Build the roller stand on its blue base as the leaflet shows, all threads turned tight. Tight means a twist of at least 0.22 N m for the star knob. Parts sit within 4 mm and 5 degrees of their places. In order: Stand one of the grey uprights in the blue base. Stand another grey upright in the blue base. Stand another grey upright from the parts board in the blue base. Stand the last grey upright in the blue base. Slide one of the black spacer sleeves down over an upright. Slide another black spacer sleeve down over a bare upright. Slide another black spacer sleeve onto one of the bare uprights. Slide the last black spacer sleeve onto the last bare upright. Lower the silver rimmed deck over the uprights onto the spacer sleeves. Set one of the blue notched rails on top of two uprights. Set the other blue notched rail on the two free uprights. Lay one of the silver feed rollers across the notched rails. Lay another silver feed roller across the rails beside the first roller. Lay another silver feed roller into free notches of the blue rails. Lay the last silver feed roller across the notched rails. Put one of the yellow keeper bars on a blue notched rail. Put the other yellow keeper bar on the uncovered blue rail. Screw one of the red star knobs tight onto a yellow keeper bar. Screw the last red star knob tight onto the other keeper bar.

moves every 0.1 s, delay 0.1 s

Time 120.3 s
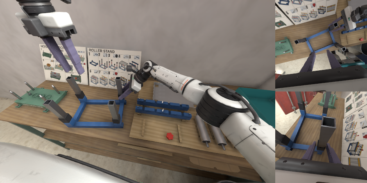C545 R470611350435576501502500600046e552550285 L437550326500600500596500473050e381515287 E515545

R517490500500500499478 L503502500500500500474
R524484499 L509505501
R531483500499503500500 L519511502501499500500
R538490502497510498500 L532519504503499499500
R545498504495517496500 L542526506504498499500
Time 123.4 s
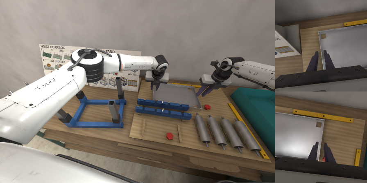C545 R607618357503598520599500483024e601535271 L528617372506594534599500483024e460538315 E515545

R499516502 L500517500
R500518501 L500519500
R500515500 L500517500
R500511500 L500512500
R500507500 L500507500
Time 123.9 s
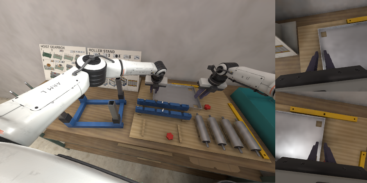C545 R606625358503598520599500483024e599540272 L528625372505594533599500484024e461542314 E515545

R500504500 L500504500
hold
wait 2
R500500500500500500476 L500500500500500500476
hold
hold
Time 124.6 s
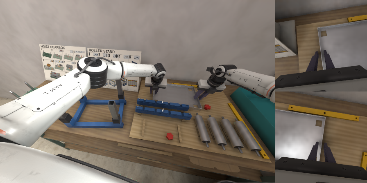C545 R606627358503598520599500483024e598541273 L528627372506594534599500483024e461543314 E515545

hold
hold
hold
R500496500 L500496500
R500489500 L500490500
R500482500 L500482500
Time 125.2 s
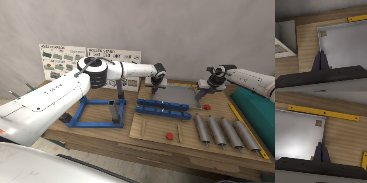C545 R606627358503598520599500483003e598541272 L528627372506594533599500483003e461543314 E515545

R499478500 L499477500501500500500
R495474502501500500500 L495473501
R489470505 L489469504
R480464505501500501500 L480462504501500501500
R470458503e497472500 L470455502
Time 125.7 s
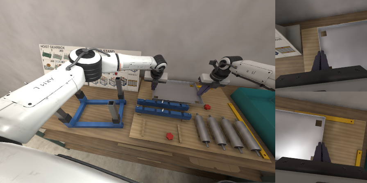C545 R604616359503598520599500484003e599535272 L526615373505594534599500484003e457536315 E515545

R464454499 L464450499501500501500
R461453495500501501500 L461450496500500501500
R459455490 L460453494500501501500
R457456486500502501500 L458455492500502501500
R454457482500503501500 L456457491500503501500
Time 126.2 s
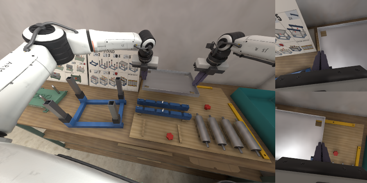C545 R585592358502598521598502483003e598519270 L507591372504594534598502483003e437522316 E515545

R452459479500504500500 L454459490500504500500
R449461476500505500500 L452462488500504500500
R447464472500505500500e486469493 L451465486500505500500e453488480
R444467468500506500500 L449470484499506500500e452493477
R441472464500507499500 L447475483499507500500e452500475
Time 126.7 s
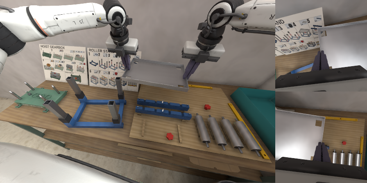C545 R558571346503598520597502475003e593503267 L481569366507594534597502475003e411513308 E515545

R440481463500508499500 L447485483499507499500e453507473
R441493462500508499500 L448496483499508499500e455513471
R451501469500506499500 L457504485499506500500
R467505479500504500500 L472507490499504500500
R484505489500502500500 L486506495
